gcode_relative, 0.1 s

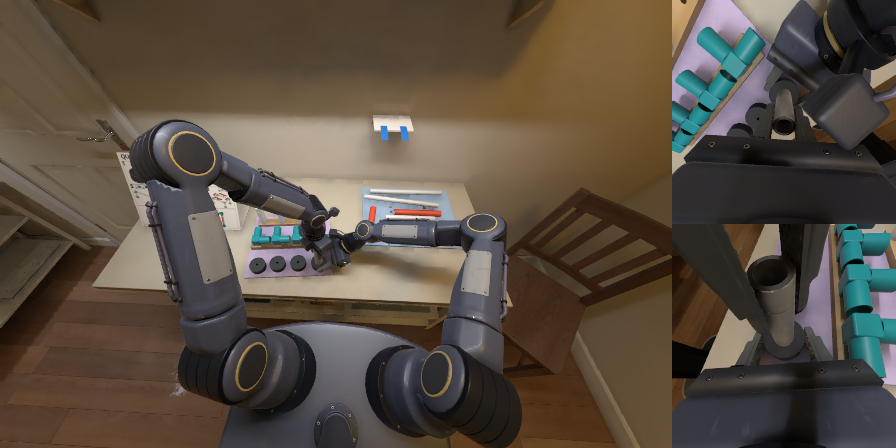R 409 111 29, -24 73 -64, 95 31 0, 57. L 407 114 101, 0 0 -100, -67 -75 0, 26. Base. Camera 46 8 779, 58 7 -81, 11 -99 0

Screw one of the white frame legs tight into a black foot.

T1 G91 G1 X0.0 Y0.0 Z0.0 A0.0 B0.0 C0.0 S46.8
T2 G91 G1 X0.0 Y0.0 Z0.0 A0.2 B0.1 C-11.3 S18.2
